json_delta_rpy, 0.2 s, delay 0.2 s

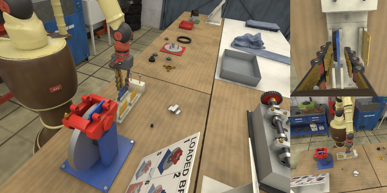R 472 251 85, 0 0 -100, 92 39 0, 24. Base. Camera 1014 -165 605, -51 56 -65, 70 72 7

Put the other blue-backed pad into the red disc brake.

{"arm": {"position": {"x": 0.0, "y": -0.1, "z": -0.6}, "grip": 0.00}}
